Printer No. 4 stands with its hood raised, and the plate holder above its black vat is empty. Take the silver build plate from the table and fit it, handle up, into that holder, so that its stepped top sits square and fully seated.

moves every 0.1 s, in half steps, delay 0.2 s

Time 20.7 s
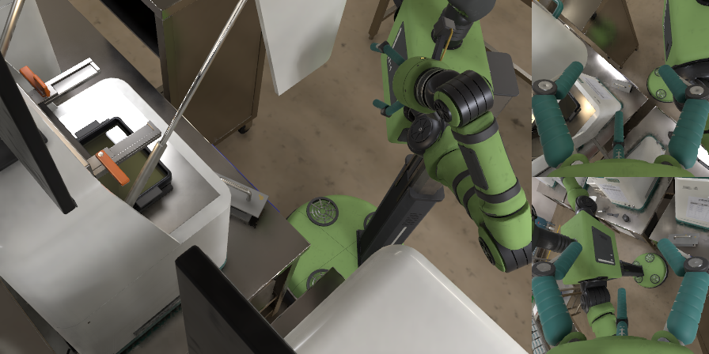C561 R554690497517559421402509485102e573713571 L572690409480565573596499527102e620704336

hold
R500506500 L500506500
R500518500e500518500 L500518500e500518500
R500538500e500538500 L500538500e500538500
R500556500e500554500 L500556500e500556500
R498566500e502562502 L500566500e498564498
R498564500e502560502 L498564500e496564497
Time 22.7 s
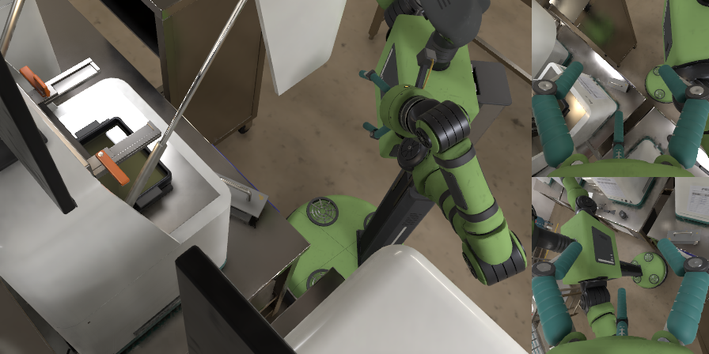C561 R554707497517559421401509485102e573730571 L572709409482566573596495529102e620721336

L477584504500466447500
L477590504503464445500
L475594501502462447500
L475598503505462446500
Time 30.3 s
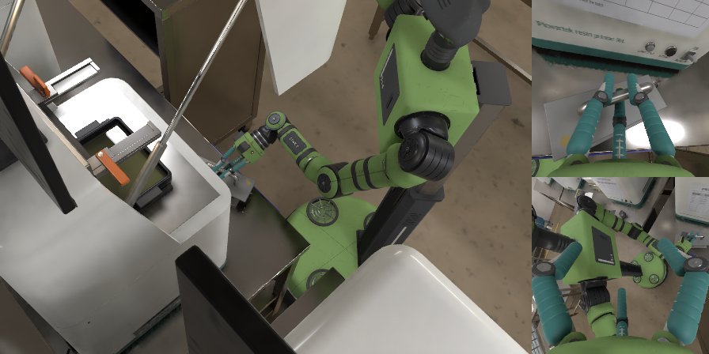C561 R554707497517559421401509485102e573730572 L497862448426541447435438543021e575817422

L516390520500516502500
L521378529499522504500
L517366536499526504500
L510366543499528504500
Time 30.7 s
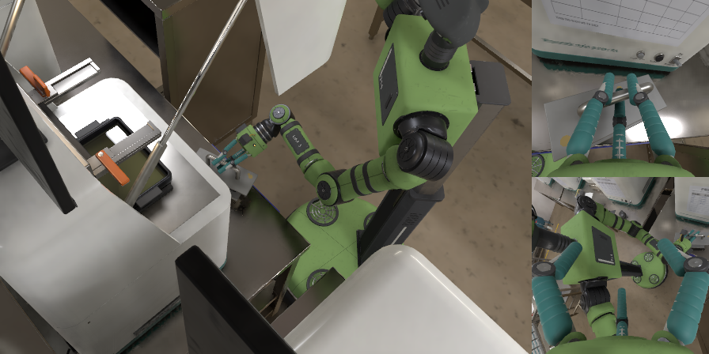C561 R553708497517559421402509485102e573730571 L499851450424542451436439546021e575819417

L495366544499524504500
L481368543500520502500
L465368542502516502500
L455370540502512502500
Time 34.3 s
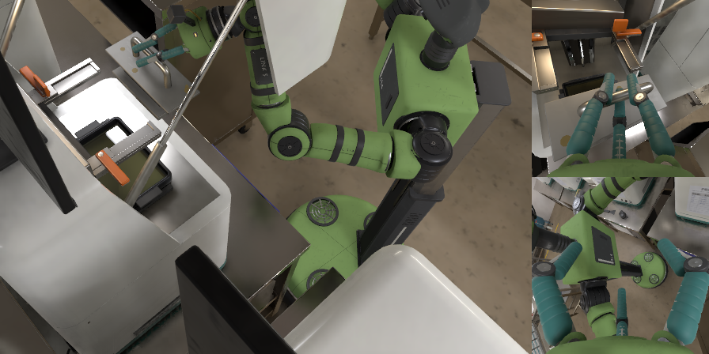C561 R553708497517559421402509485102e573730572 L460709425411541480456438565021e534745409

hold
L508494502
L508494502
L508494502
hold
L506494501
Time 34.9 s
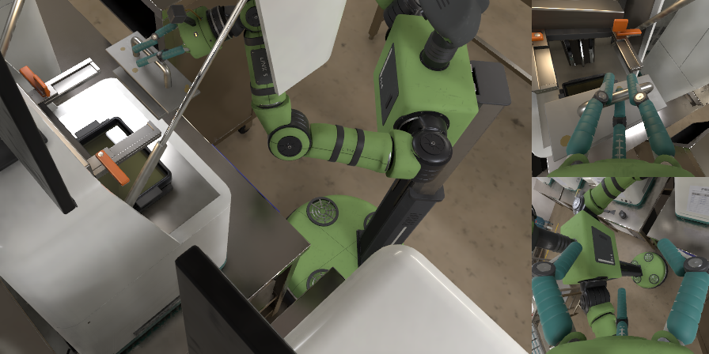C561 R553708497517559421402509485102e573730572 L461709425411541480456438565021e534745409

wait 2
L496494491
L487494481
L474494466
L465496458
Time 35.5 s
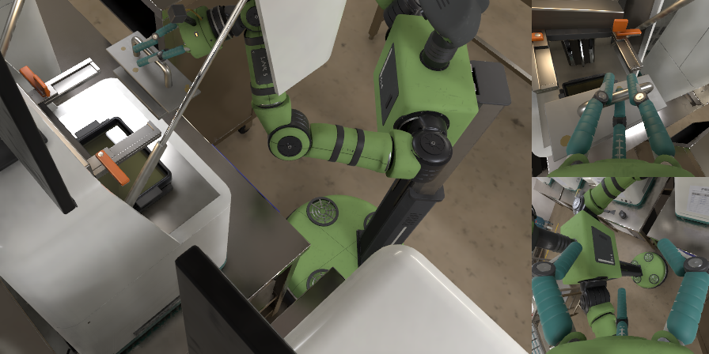C561 R553708497517559421402509485102e573730572 L460708425411541480457438565021e534745409

L456496453
L453496452
L451494451500502502500
L451494451
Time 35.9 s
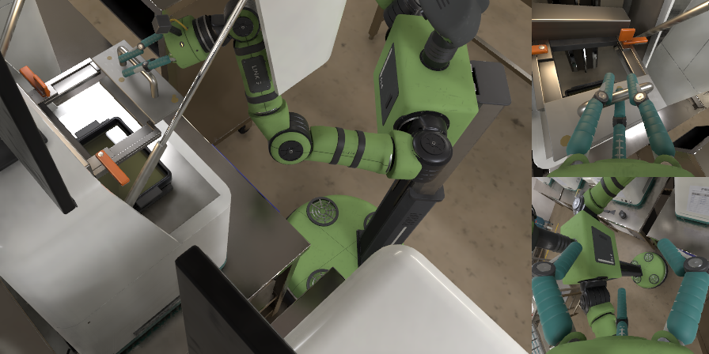C561 R553708497517559421402509485102e573730572 L454709418411541480456438565021e534744406

L454494454
L459494459500500500500
L466494465
L475494473
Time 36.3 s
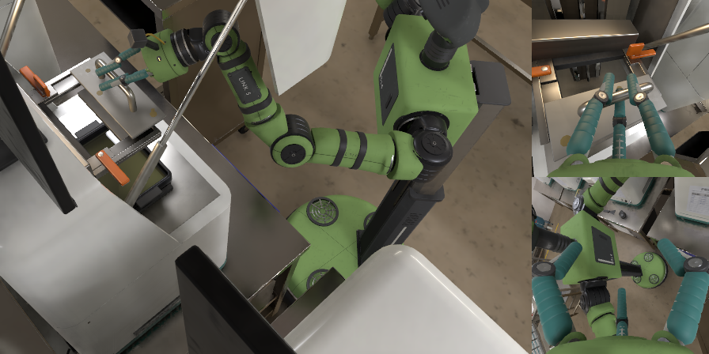C561 R553708497517559421402509485102e573730572 L444709409411540480457438565021e535741403

L483498482
L492500490
L497504495
L500508498
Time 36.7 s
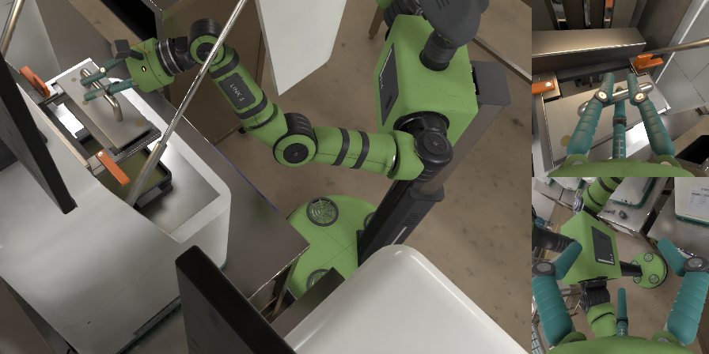C561 R553708497517559421402509485102e573730572 L439709404411541480457438565021e535738402

L502512498
L504512501
hold
hold
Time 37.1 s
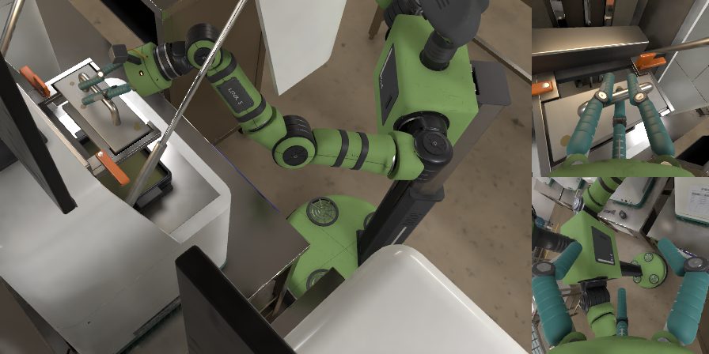C561 R553708497517559421402509485102e573730572 L438712404411541480457438565021e535739401

L506500501
hold
hold
L502502500500500500529
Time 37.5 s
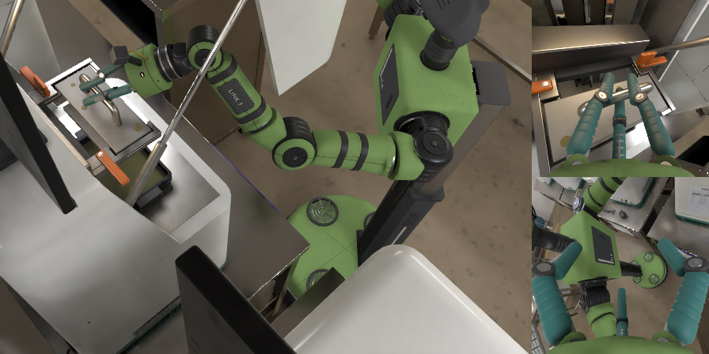C561 R554708497517559421402509485102e573730572 L439712404411540480457438565021e535741401

hold
hold
hold
L500502500
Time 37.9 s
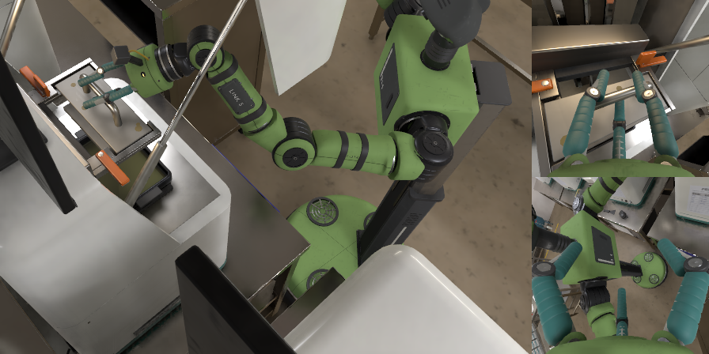C561 R554708497517559421402509485102e573730572 L439712404411540480457438566048e535741401

L511492508
L525482517
L538474526
L547476532e499504516
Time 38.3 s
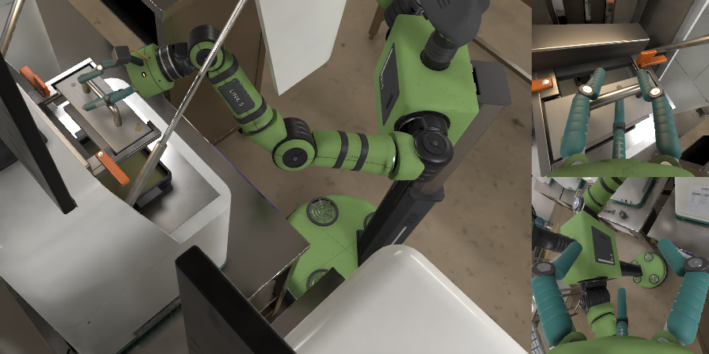C561 R554708497517559421402509485102e573730572 L440712404411540480457438565050e535741401

L553486543
L556498554
L558516565500502500500
L560532569500506500500
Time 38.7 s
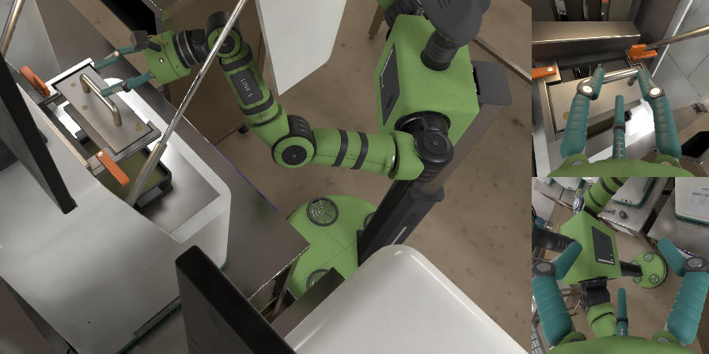C561 R554707497517559421401509485102e573730572 L448708410411540480458438566050e535742403

L554554568500508498500
L547572560500510498500
L535588552500510498500
L528596544500510498500
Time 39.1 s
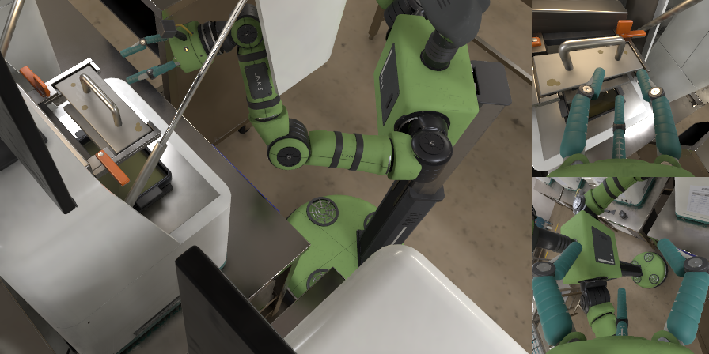C561 R554707497517559421402509485102e573730571 L457713421410540483460437567050e534750406

L521596539500510498500
L518590534500508498500e514580501
L515572527500508500500e514566503
L512554521
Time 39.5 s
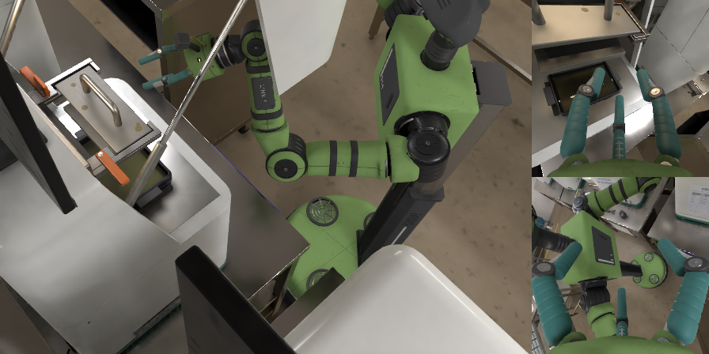C561 R554707497517559421402509485102e573730571 L462729429409540488463438569050e535764406

L508530512
hold
hold
hold
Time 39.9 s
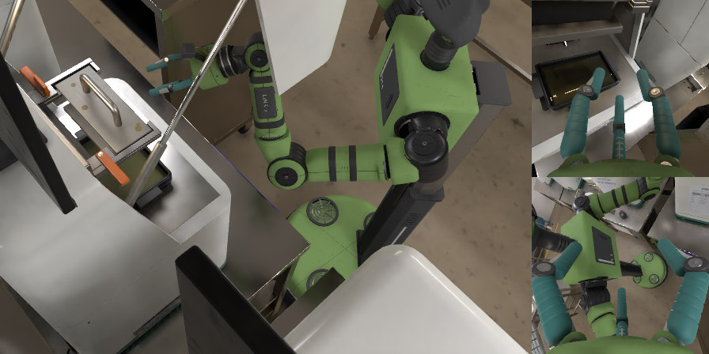C561 R554707497517559421402509485102e573730571 L464737432409540491466437570050e537774406

hold
hold
L498500500
L496502499
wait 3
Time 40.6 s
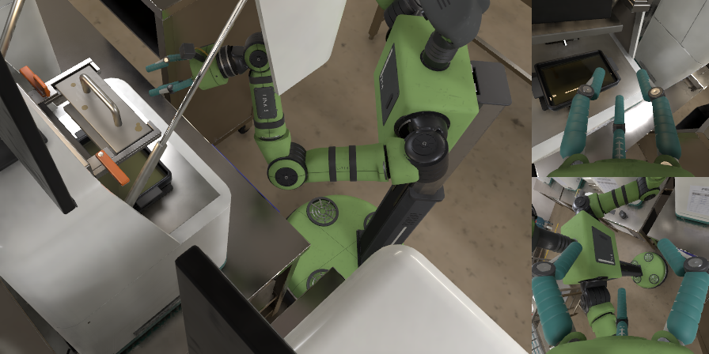C561 R554707497517559421401509485102e573730571 L464738432409540491465437570050e537774407

hold
hold
hold
hold
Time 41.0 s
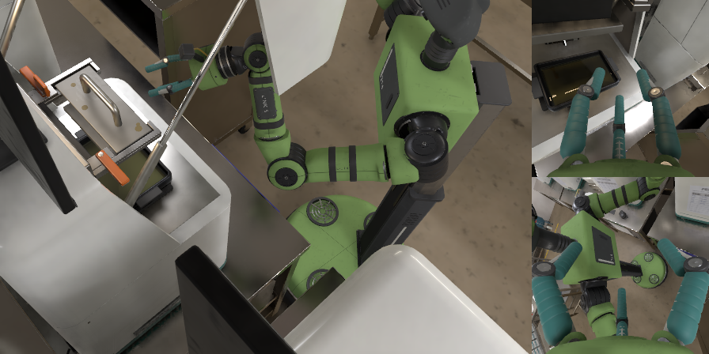C561 R554707497517559421402509485102e573730571 L463738432409540491465437570050e537774406

hold
hold
hold
hold
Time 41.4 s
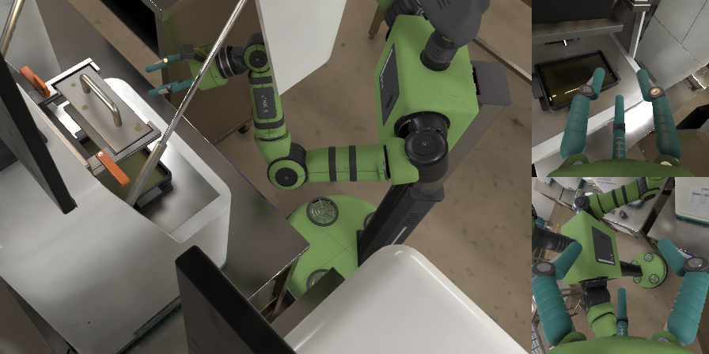C561 R554707497517559421401509485102e573730571 L463738432409540491465438570050e537774406

done
